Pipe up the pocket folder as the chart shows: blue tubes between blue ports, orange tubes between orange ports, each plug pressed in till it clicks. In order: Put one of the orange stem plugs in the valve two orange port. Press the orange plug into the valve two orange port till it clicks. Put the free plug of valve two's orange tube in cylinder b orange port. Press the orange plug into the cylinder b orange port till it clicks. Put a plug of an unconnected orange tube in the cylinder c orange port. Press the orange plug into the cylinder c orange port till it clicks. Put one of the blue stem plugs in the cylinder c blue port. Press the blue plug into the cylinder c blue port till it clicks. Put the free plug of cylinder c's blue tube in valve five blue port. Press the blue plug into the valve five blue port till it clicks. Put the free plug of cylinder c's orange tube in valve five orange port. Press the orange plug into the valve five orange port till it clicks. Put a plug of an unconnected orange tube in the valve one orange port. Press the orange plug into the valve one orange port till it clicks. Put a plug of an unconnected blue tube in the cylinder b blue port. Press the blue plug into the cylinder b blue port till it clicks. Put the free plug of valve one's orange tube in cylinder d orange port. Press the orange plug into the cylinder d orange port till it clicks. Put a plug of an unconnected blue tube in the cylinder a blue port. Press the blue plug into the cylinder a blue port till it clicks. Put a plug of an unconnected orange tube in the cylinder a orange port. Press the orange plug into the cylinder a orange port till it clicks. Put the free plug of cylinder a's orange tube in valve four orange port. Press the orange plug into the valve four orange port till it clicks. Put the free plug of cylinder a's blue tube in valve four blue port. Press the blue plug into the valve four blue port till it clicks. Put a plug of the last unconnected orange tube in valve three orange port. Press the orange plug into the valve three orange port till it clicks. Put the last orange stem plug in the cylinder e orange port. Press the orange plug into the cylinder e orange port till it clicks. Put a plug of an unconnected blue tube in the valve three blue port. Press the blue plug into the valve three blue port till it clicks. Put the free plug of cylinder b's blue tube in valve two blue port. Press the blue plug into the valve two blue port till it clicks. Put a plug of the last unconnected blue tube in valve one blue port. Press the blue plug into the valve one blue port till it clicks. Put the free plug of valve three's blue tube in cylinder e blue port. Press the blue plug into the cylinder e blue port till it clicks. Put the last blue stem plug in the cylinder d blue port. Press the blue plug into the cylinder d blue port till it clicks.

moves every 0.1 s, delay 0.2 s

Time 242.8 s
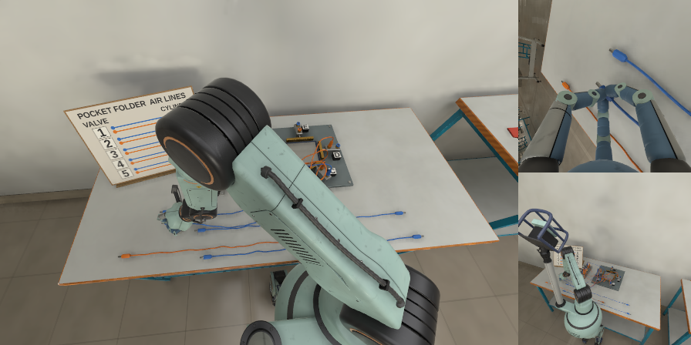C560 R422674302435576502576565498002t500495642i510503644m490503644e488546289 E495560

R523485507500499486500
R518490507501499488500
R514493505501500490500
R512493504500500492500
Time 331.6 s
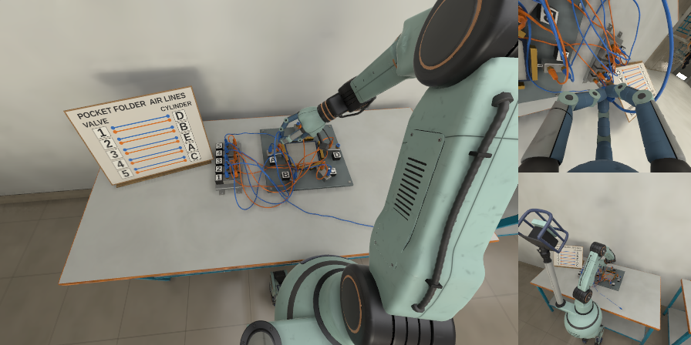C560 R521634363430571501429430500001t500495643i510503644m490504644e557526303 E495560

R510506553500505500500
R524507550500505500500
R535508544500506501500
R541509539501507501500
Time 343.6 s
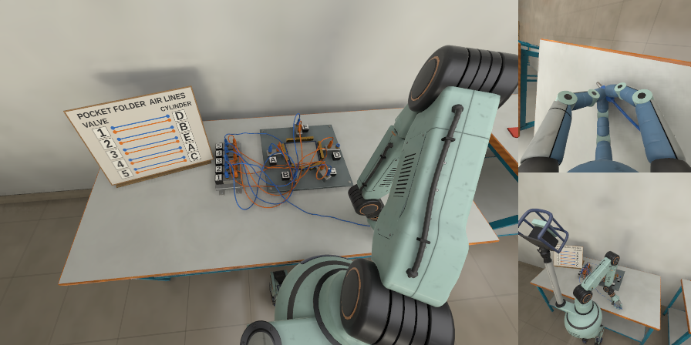C560 R621681293568571480432571520002t500494643i510503644m490502644e580553319 E495560

R469460514501498512500
R464464515501497517500
R462469516501496520500
R463474516502496521500
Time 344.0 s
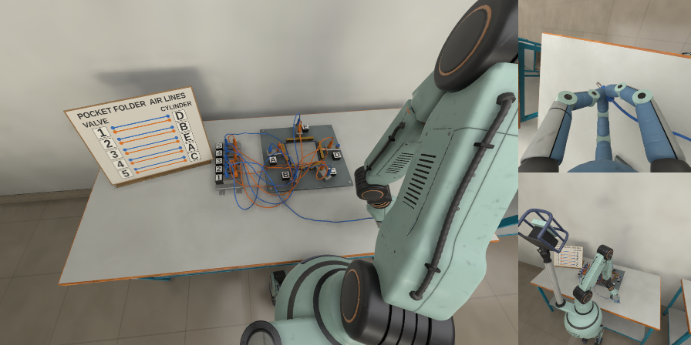C560 R610665299558580483423560519002t500495643i510503644m490503644e570531306 E495560

R467478516502497520500
R471481515502497519500
R473483514502496518500
R473483514502496518500i483495490
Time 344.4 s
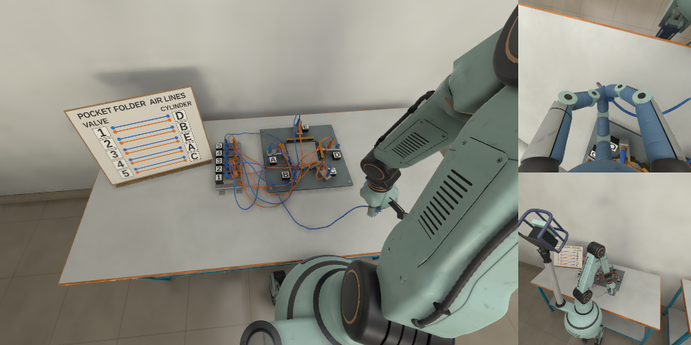C560 R595654306534593488408535516002t500495643i510503644m490503644e562515286 E495560

R470483516501496521500
R466482518502496524500
R461481523503496527500
R457481527503495529500
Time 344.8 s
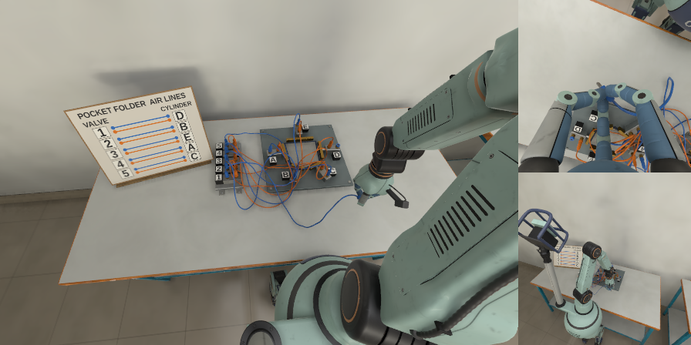C560 R582647312507599492401508511002t500495642i510503644m490503644e560510276 E495560

R457483530503494529500
R457485532503494529500
R456487534503495528500
R458489535503496526500
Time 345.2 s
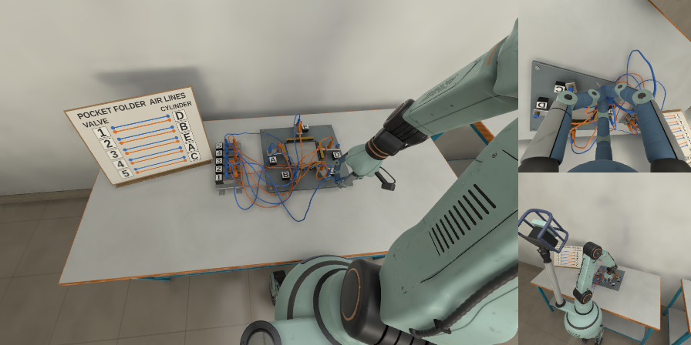C560 R562639324468595496405468503002t500495642i510503644m490503644e561510276 E495560

R461490539502496523500
R467491543502497520500
R474493549502499515500
R482495553501500509500
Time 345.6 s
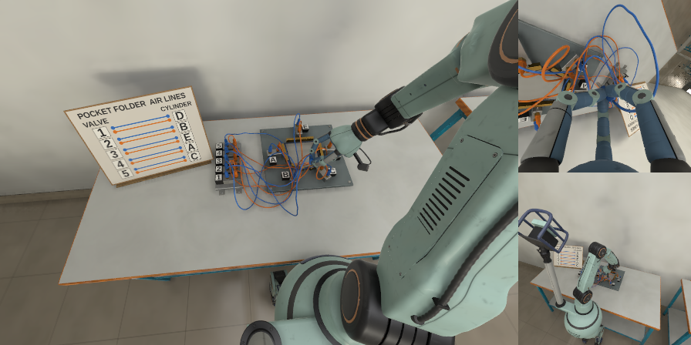C560 R544633341438578496422438495002t500495642i510503644m490503644e564516289 E495560

R491497555500502504500
R501499556500503502500
R514502553500504501500
R526505548501505501500
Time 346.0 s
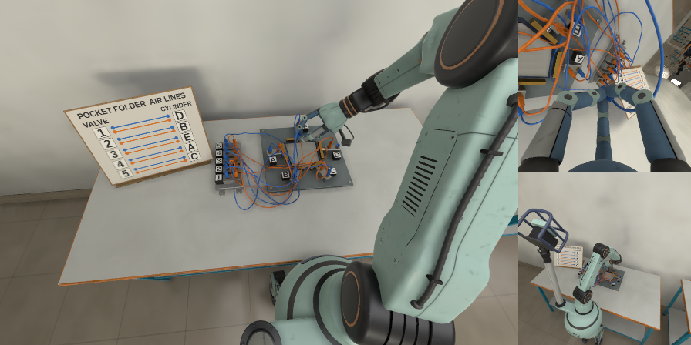C560 R539631364430571498429430494002t500495642i510503644m490503644e565526302 E495560

R538508536501505501500
R548510524500505500500
R553510512500505500500
R555511505500505500500
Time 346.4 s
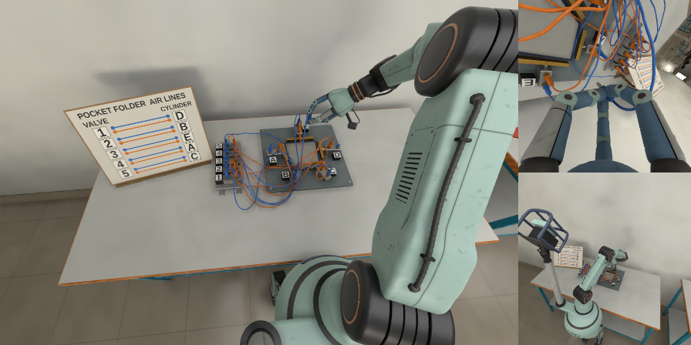C560 R552633382429571502429429498002t500495642i510503644m490503644e571538312 E495560

R555513501500504500500
R553516500500503500500
R549523500500503500500
R542531500501503500500
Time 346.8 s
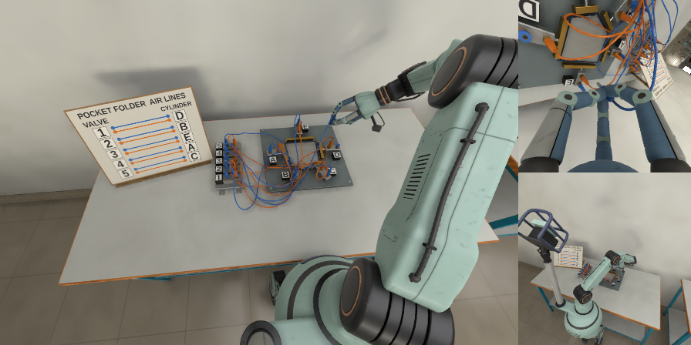C560 R576638384429571506429429503002t500495642i510503644m490503644e583547315 E495560

R526539500
R511543500
R502537500m517495491
R500528500
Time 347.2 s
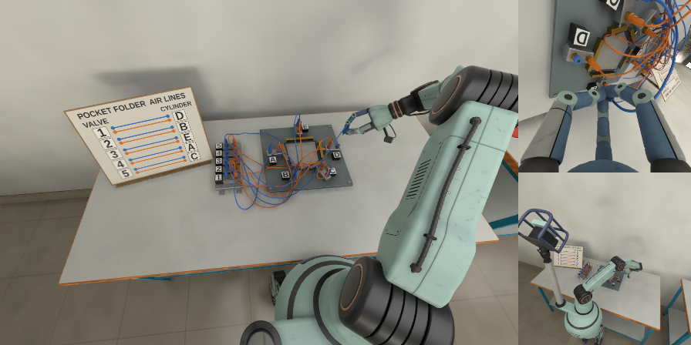C560 R591653383429570509430429505002t500495642i510503644m490503644e594560317 E495560

R500514500
R500504500m517495490
hold
hold
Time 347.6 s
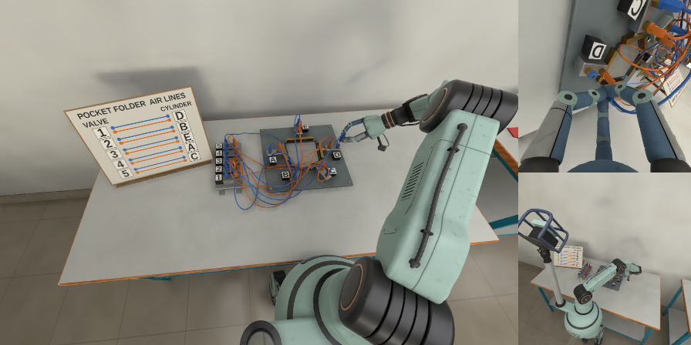C560 R592663383430570509430429505001t500495642i510503644m490503644e596568319 E495560

R502504497498500499500
R504508496
R503507498499500500500
R499504501
R497503502
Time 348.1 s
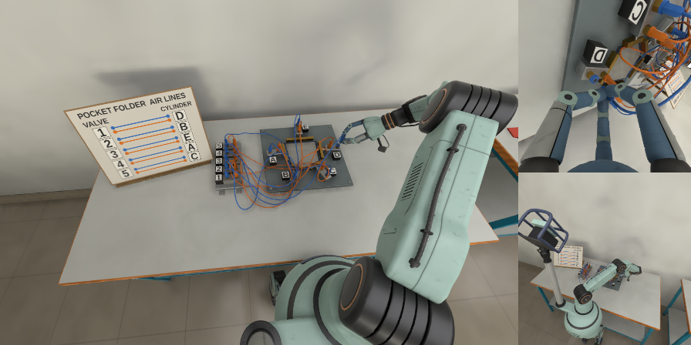C560 R593665382430571508429430506001t500495642i510503644m490503644e597569319 E495560

R497503502
R499502500
R501502499i483496490
R501503499
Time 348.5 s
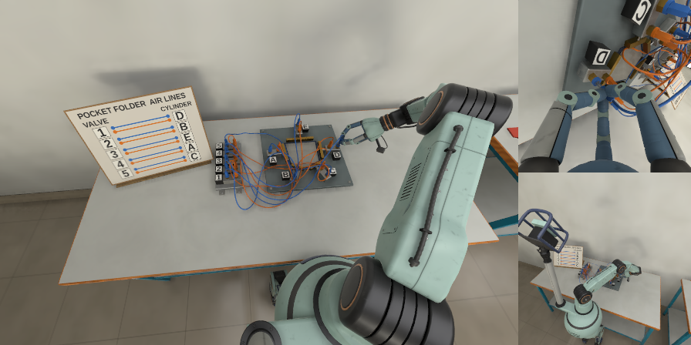C560 R592666383430571508429430506001t500495642i510503644m490503644e597570320 E495560

R500504500
R500505500i483495490
R500506500
R499506500
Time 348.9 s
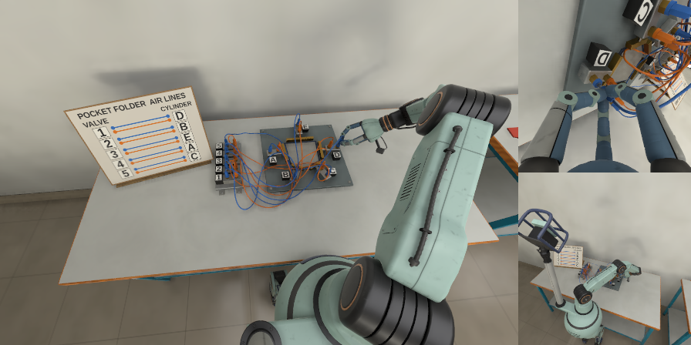C560 R592667383430571508429429506001t500496642i510504644m490503644e597571320 E495560

R499504500499500500500
hold
hold
R500504500t500508495i480492487m520491487
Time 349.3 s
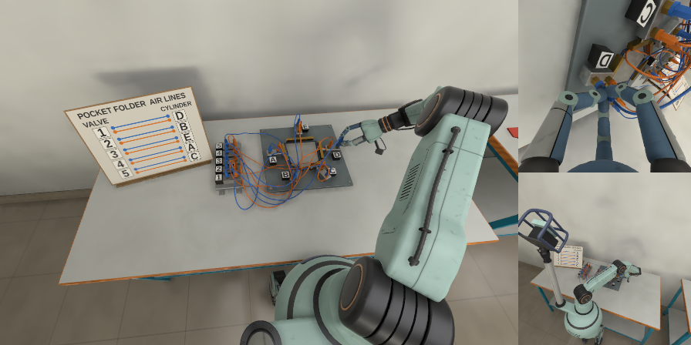C560 R592669383430571507430429506001t500496642i510504644m490504644e597572320 E495560

R500505501t500509494i481492487m519491487
R499503500500500497500t500503498i493497496m507497496
R498501500499500493500t500498500i501500500m499500500
R497496500498500483500t500496501i503501500m497501500
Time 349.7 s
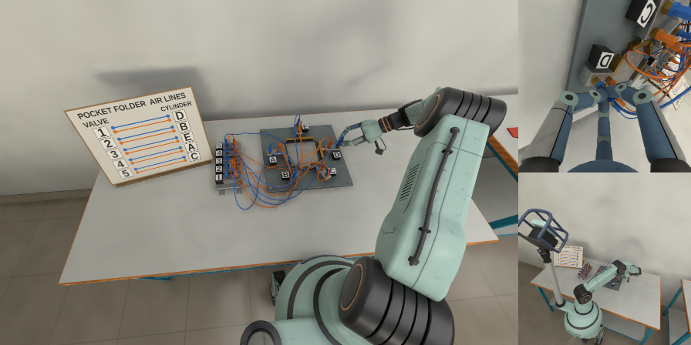C560 R592669383430571507430429506001t500497642i510504644m490504644e597573321 E495560

R495491500497500473500
R492486500497500466500t500498500
R490485500497500463500t500501500i499500500m501501500
R490486500497499465500t500501500
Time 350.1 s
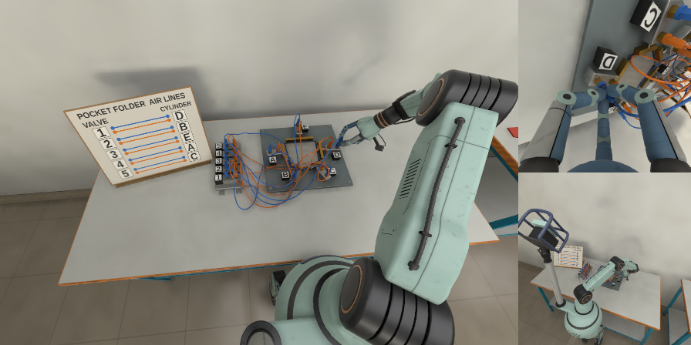C560 R592668383448586505415448508006t500494642i512505644m488504644e589560320 E495560

R491489500497499471500t500497504i499502502m498505502
R495494501498500483500t500497504i499502502m497504502
Ri499501502
R501500500500500499500t500503501i497499501
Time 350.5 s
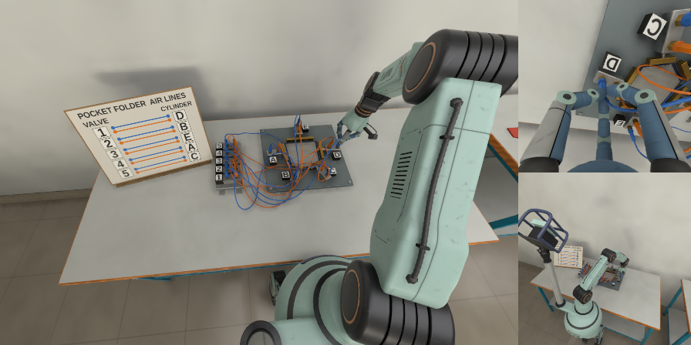C560 R590663383495600500401495509007t500493643i512505644m488506645e572545318 E495560

Rt500504500i497498500
Rt500504500i496498500
Rt500505500i496497500
Rt500505500i496498500
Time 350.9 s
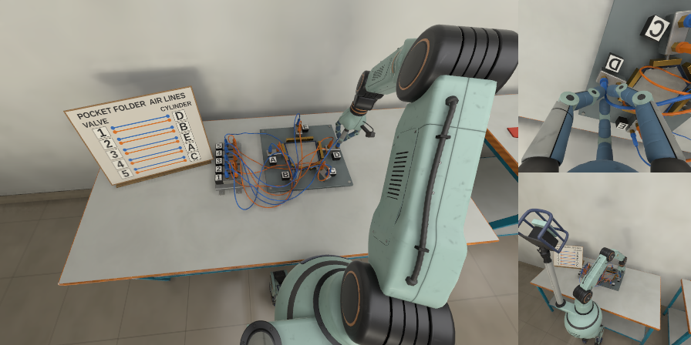C560 R589662383500600500400500509008t500493646i510506647m485509646e570545318 E495560

Rt500505500i495497500
Rt500505499i494496499
Rt500501499
R499501500t500503498i494496498
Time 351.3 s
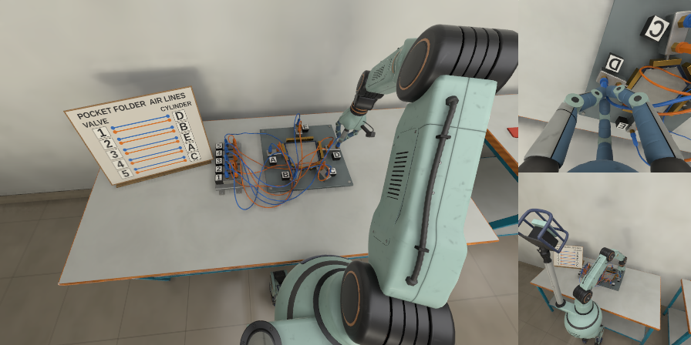C560 R589662383500600500400500509005t500496648i508505648m485509646e570545318 E495560

Rt500513493i485490490m512493494
Rt500523486i474484479m523486485
R500502501t500529480i467479468m530483477
R500505501t500528480m525485480
R500509500
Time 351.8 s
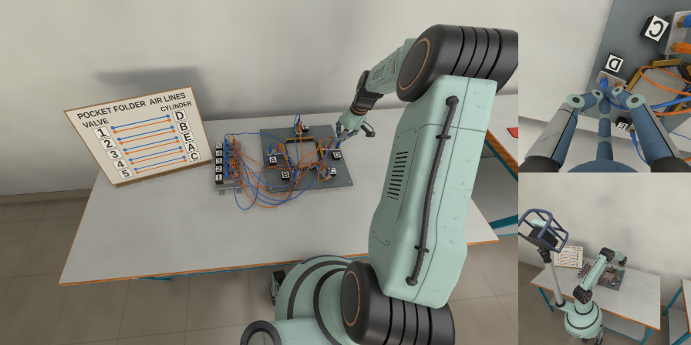C560 R589662383500600500400500509000t500497647i505506648m491506644e570544318 E495560

R500511500
R500514500
R500514500
hold
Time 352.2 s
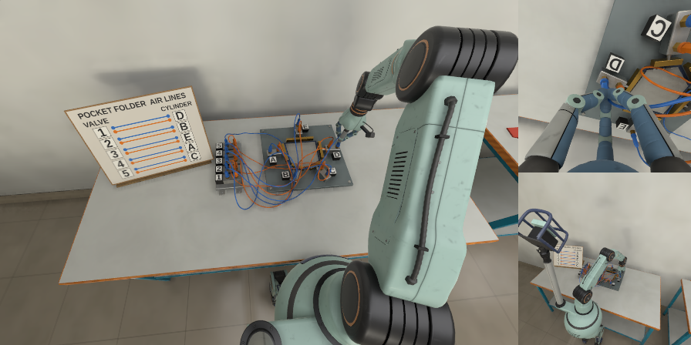C560 R590663384500600500400500509000t500499646i503508648m492506643e570545319 E495560

hold
R499506500t500525482i470478471m523485481
R499500500t500515489i479484481m516489489
R498499501t500496497i498495494m502497498
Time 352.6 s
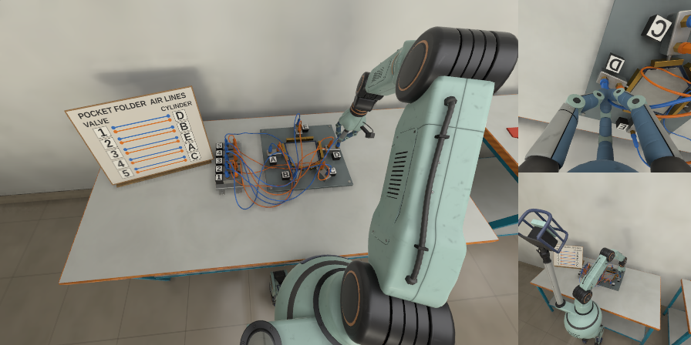C560 R590663384500600500400500509000t500499646i503508647m492507643e570545319 E495560

Rt500485500i510502499m493502503
Rt500484501i512503499m492504504
R500499500t500485502i512504500m491506505
Rt500494501i507502501
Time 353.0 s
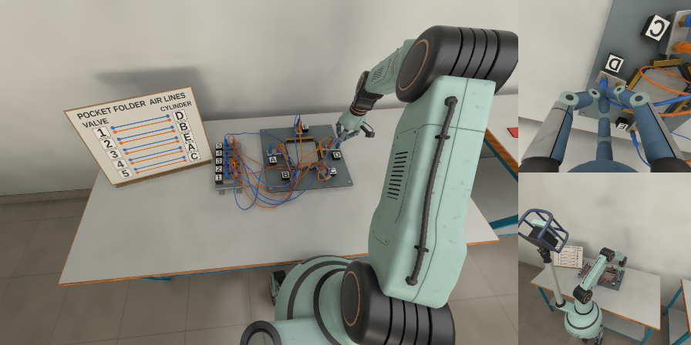C560 R589662383500600500400500509005t500490645i508507646m490505643e570545318 E495560

R500499500t500499501i502500501m499501501
Rt500505500i497498501m505497500
Rt500505500i496498500
Rt500506500i495497500m505497500
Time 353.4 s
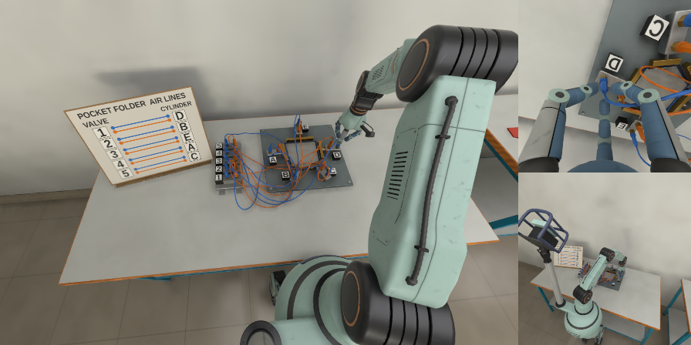C560 R589662383500600500400500509022t500481647i517509647m484509647e570545318 E495560

Rt500505500i495497500m505497500
Rt500505500i495497500m505497500
Rt500506500i495497500m506497500
Rt500505499i494497499m506497499
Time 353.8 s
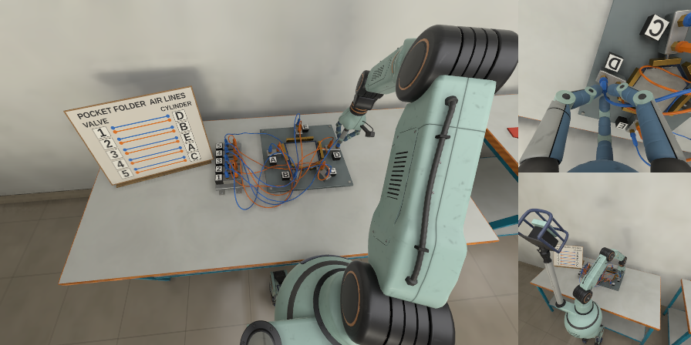C560 R589662383500600500400500509009t500488647i511506647m490506647e570545318 E495560

Rt500505499i494497499m506497499
Rt500506499i494497499m505497499
Ri495498499m502499499
Rt500503499i496498498m505497498
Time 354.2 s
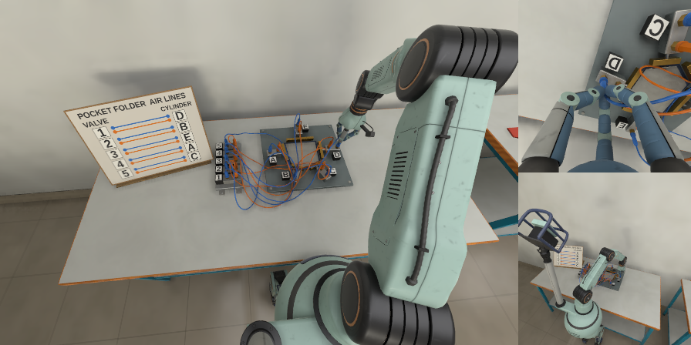C560 R589662383500600500400500509002t500491647i508504648m493504648e570545318 E495560

Rt500513493i483490489m518490489
Rt500522486i472484478m529483478
Rt500529480i465480468m536479467
R500502499
R501505499
R502509499
R501512500i466480469
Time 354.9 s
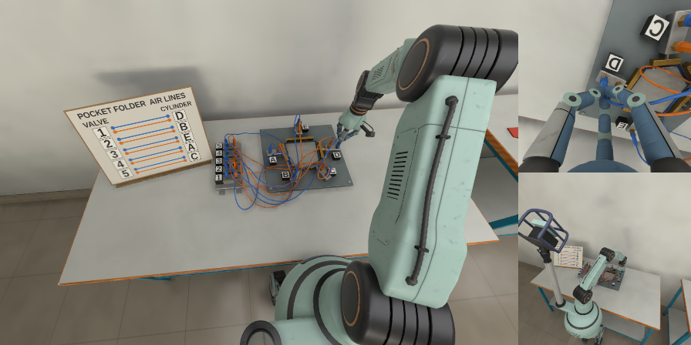C560 R589662383500600500400500509000t500493647i507504648m493504648e570545318 E495560

R500514500
Rt500524484i470482475m532481474
Rt500520487i474485480m528484479
Rt500517490i479487485m523486484
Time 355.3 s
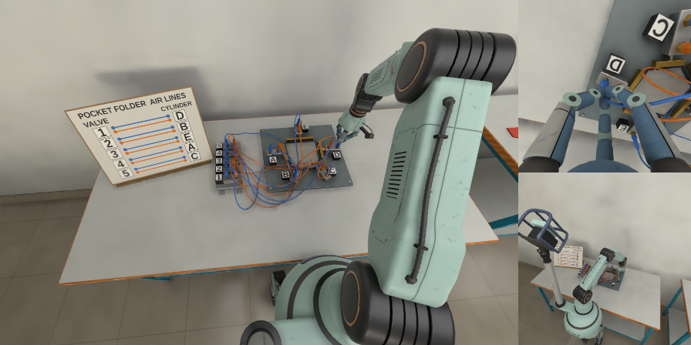C560 R590664384500600500400500509000t500493647i507504648m493504648e570546319 E495560

Rt500513493i484490490m518489489
Rt500510495i487492492m515491492
R500503499t500504497i493496495m508495495
R500497499t500493499i504503498m496503498
R500494499t500485499i512508499m487508498
R501489500t500484500i514509499m486509499
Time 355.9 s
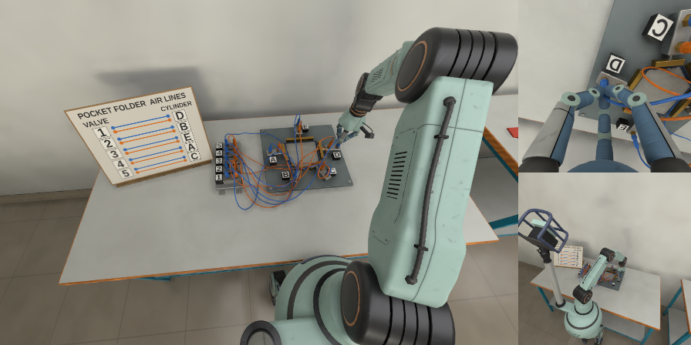C560 R590663383500600500400500509001t500491647i508504648m493504648e570546319 E495560

R501479500m488507500
R500472500t500496500i506503500m494503500
R499468500i502501500m498501500
R500466499
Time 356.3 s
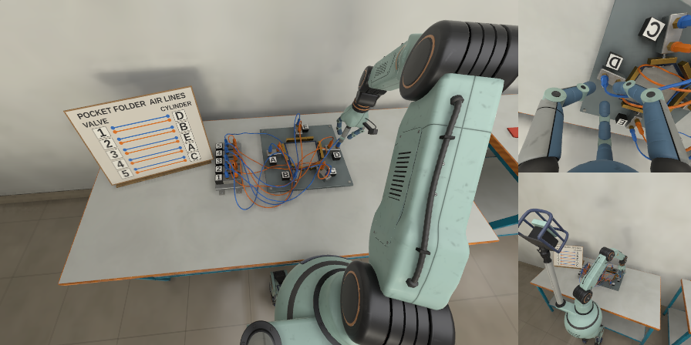C560 R590657383500600500400500509032t500476647i521512646m480512646e570543317 E495560

R500461496499501500500
R500456490498501500500
R500458474496502501500
R500467457495504502500
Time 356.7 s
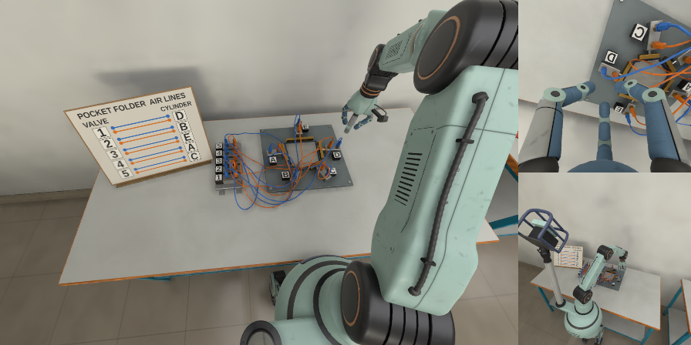C560 R590640382500600499401500510033t500476647i521512646m479512646e568535311 E495560

R501484446494505502500
R501499441493505501500
R501507442493504501500
R500510447495503501500
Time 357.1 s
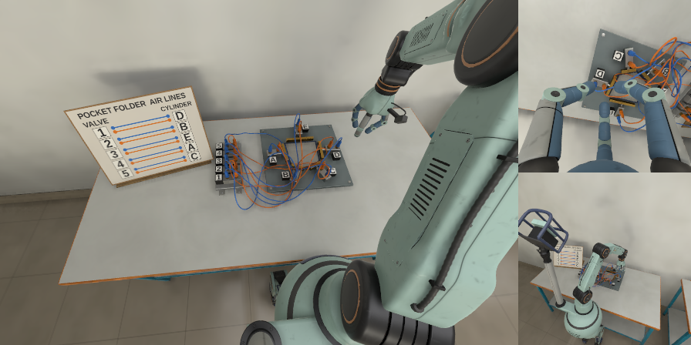C560 R589629362498600492401499516033t500476647i521512646m479512646e566523298 E495560

R500510455496503501500
R500508466
R500505481
hold
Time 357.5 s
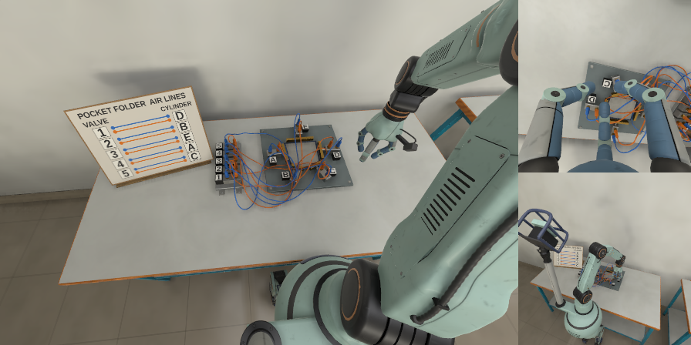C560 R589633340495599487402498521033t500476647i521512646m479512646e565516287 E495560

hold
hold
hold
hold
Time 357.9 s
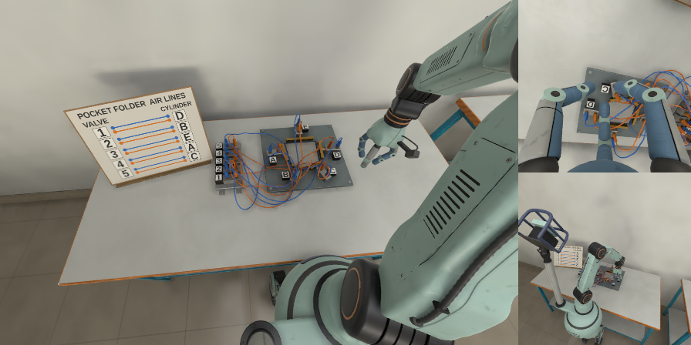C560 R589633337496599486402499521033t500476647i521512646m479512646e565515285 E495560

hold
hold
hold
hold
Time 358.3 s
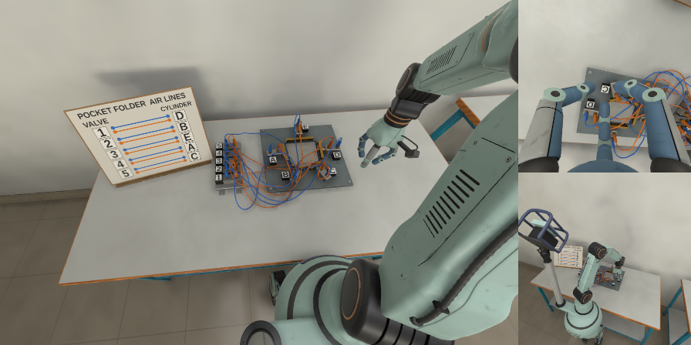C560 R589633337496599486402499521033t500476647i521512646m479512646e565515285 E495560

hold
hold
hold
hold
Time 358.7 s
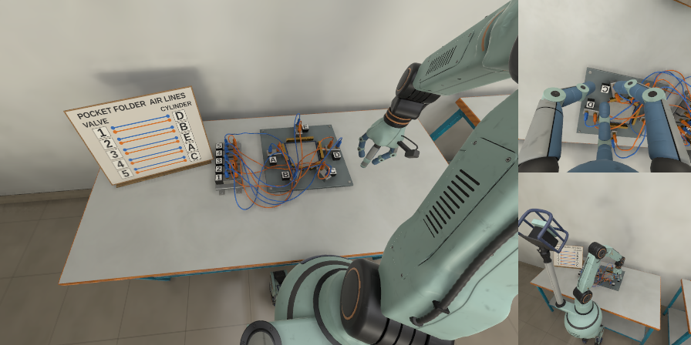C560 R589633337496599486402499521033t500476647i521512646m479512646e565515285 E495560

done
